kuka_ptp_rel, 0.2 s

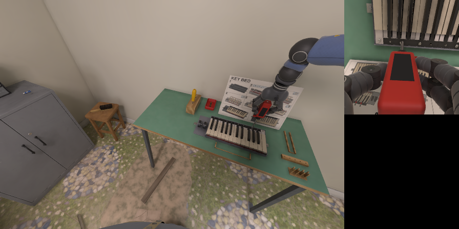R joints 120 49 -128 104 -69 6 64, 792 -413 191, 16 -6 -99, 23 97 -2, 36, tips 0 -29 176, 15 29 178, -15 29 178. Torso joints 686. Base. Camera 132 2 704, 71 15 -69, 19 -98 -1

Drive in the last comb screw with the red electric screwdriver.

PTP_REL {A1 0.88, A2 -0.13, A3 -0.61, A4 -0.35, A5 0.03, A6 0.72, A7 -0.38}
GRIP(21.0)
SET_index({index_x 0.0, index_y -1.2, index_z -0.5})
SET_middle({middle_x 0.0, middle_y -1.2, middle_z -0.5})
